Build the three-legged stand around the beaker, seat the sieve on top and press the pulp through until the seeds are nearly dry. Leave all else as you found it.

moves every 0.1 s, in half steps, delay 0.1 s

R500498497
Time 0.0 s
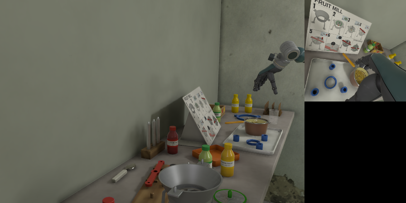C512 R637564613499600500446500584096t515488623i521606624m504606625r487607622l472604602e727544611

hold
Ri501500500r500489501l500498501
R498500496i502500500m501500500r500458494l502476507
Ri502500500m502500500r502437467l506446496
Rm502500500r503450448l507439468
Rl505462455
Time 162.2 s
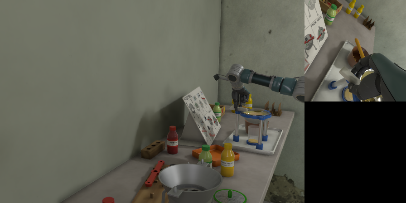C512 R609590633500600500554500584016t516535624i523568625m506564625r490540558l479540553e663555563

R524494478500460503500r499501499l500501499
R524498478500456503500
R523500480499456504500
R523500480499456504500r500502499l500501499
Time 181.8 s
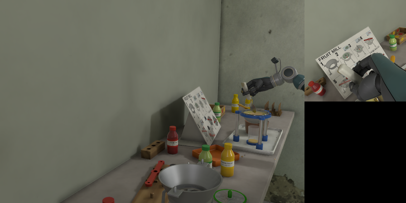C512 R616568622420554475470500596007t515537622i523558625m505559625r490531589l480537583e707582552

hold
hold
hold
Rr500498495l501501503
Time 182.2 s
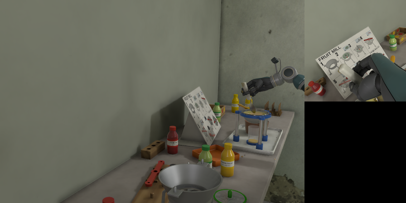C512 R616568622420554475470500596006t515537622i523558625m505559625r491532590l480536586e707582552

Rr500497493
Rr500496492l501501503
Rm500488494l501501503
Rr500499500l501502503
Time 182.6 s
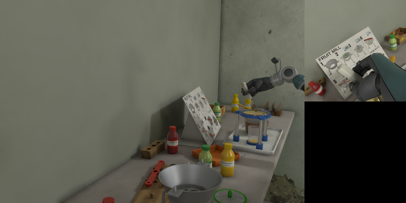C512 R616568622420554475470500596006t515537622i523558625m505558624r491530583l479537589e707582552

Rr500501504l501502503
hold
Rr500503504l501502503
Rr500504506
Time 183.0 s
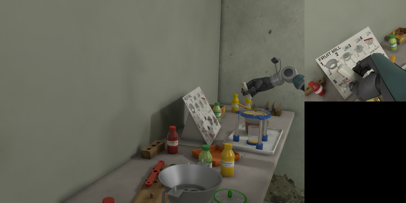C512 R616568622420554475470500596006t515537622i523558625m504558624r491529585l479538592e707582552

Rr500505507l501501503
Rr499505507
hold
R498500496r499501503
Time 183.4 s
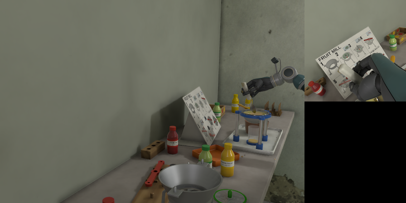C512 R616568622420554475470500596006t515537622i523558625m504559625r491533590l479540596e707582552

R497510492
R495520488498498499500
R495526488496498499500
R495526488496498499500
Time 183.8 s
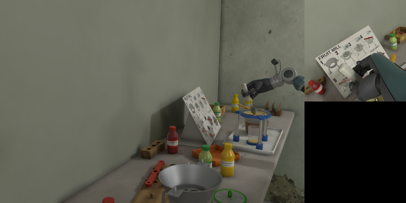C512 R615570621420555475470500595006t515537622i523558625m504559625r490533590l479540596e707583551

R495524490
R495520493
R497520495
R498518496
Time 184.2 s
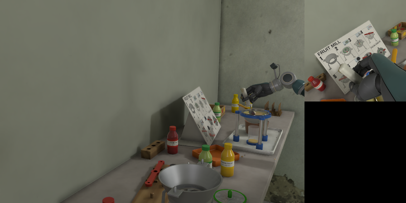C512 R615576619421554473469502595006t515537622i523558625m504559625r490532590l479540596e707586549

hold
hold
hold
hold
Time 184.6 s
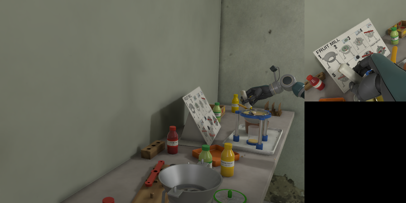C512 R615578619421554473469503595006t515537622i523558625m504559625r490532590l479540596e707586549

hold
hold
R500498497
hold
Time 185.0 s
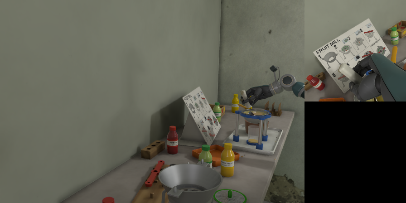C512 R615578619421554473469503595006t515537622i523558625m504559625r490532590l479540596e707586549

hold
R498498499
hold
R500498497
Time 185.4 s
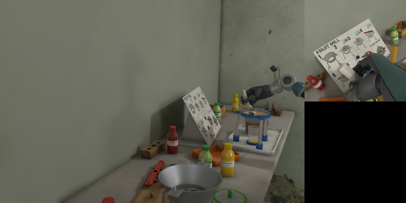C512 R615578619421554473469503595006t515537622i523558625m504559625r490532590l479540596e707586549

R519502503
R541504511
R517506504
R471506488
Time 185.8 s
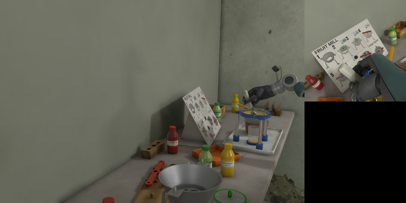C512 R620579621421554473469502595006t515537622i523558625m504559625r490532590l479540596e710586548

R440508477
R439506476
R479506490
R529508506r501498496
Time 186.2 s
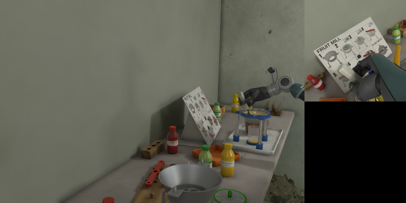C512 R610580618421555473469502595006t515537622i523558625m504558625r490532589l479540596e705587548

R557508517r502497495
R557508517r503497495
R517504504m500490495l500501500
R469504487r500500501
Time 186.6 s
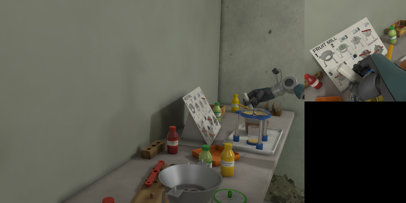C512 R619582621421555473469502595006t516537622i523558625m504557624r492529584l480539595e710587547

R442504479t502524489r498501503l500502501
R440500477
R479502490r498504506l500501502
R527502505r498505507
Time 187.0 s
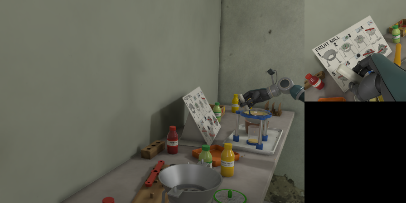C512 R610582618421555473469503595005t516537622i523558625m504556624r492529584l479540595e705588548

R557504517r498505508l501501502
R558506518r499506509l500501503
R520506504r500506509l500502503
R471506488r501506509
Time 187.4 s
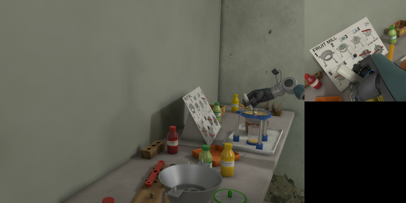C512 R620582621421555473469502595006t516536623i523558625m504557624r490530587l479539596e710587547

R442508479r501501501l501501500
R439506476r502501501l500502499
R478504489l500503499
R527502505m501492496r500502505l500504500
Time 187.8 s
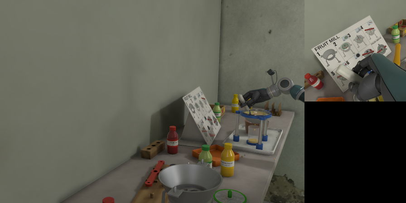C512 R609583618421556473469502595006t516536623i523558625m504556623r492530584l479539594e705588548

R558504516r499503507l501501501
R559504517r497504508
R519504506
R471508488r499502502l502499500
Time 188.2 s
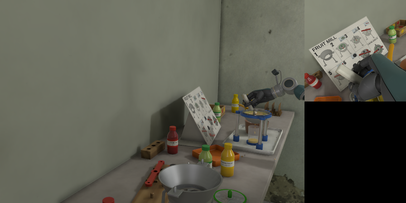C512 R619583621421555473469502595005t516536623i523557625m504556623r492530585l478541595e709587547

R445508479r501502503
R440504477r502503506l502499501
R478502489m500494497r501505508
R526502504r500506509l501501502
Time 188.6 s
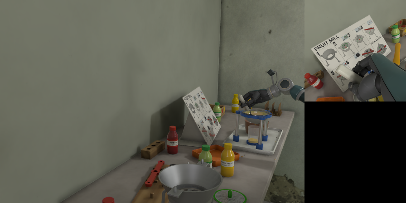C512 R611583618421556473469502595004t516537623i523557624m504554623r492529584l479539594e705588548

R555504516r498505509l500503503
R558506518
R520508504
R471508488
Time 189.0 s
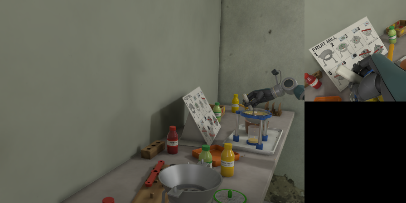C512 R620583621421555473469502595003t517538622i523556624m504554623r492530586l479540597e709587547

R443508480r499501502l501501499
R440504477m500495498r499502503l501501498
R478504489r499503505
R526502504m500496498r499505508
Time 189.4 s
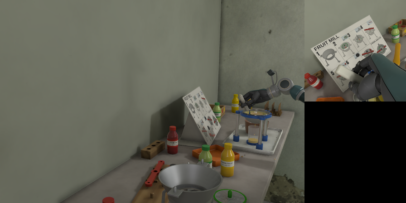C512 R611583618422556473469502595001t516538622i523555624m504553622r491529584l479539595e705588548

R555504516r499505509l501501501
R559506517r500506509l501500501
R520506504
R471508488
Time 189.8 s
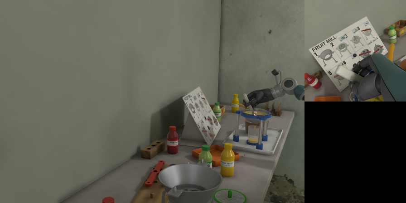C512 R620583621421555473469502595000t517539622i523555624m504553622r491530586l478540595e709587547

R443508480
R440506477
R478504489
R526504504
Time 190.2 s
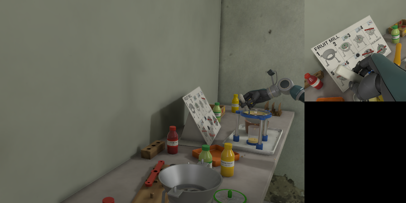C512 R611583618421556473469502595000t517539622i523555624m504553622r492530585l479540596e705588548

R555506516
R558508518
R520508504
R472508486
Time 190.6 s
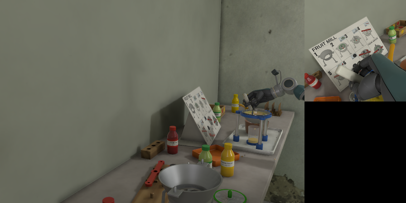C512 R619583621421555473469502595000t517539622i523555624m504553622r492530585l479540596e709587547

R446508480
R440506477
R476504488
R523504504
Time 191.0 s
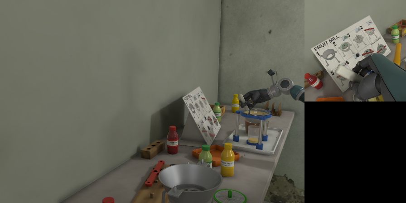C512 R611583618421556473469502595000t517539622i523555624m504553622r492530585l479540596e705588548

R535506509
hold
R501506498
hold
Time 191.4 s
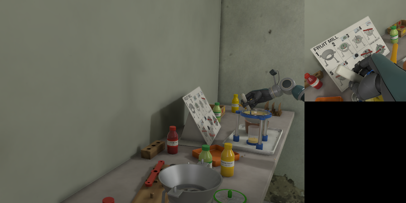C512 R615583619421556473469502595000t517539622i523555624m504553622r492531586l479540596e707588547

R500506497
hold
hold
hold
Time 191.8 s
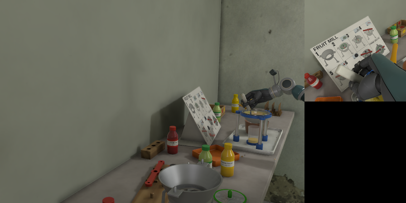C512 R615583619421556473469502595000t517539622i523555624m504553622r492531586l479540596e707588547

hold
R500500497
R500494497
R497494497
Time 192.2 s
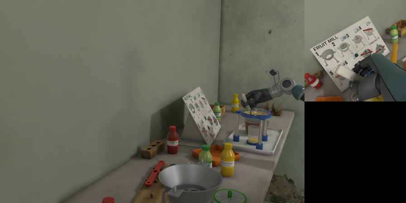C512 R615583619421556473469502595000t517539622i523555624m504553622r492531586l479540596e707588547

hold
hold
hold
hold
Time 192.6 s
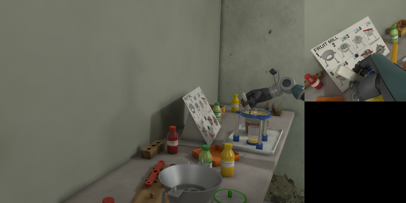C512 R615582619421555473469502595000t516540622i523555624m504554622r491531587l479540596e707588548

R500500497
hold
R517504502494498500500
R539510507487498500500
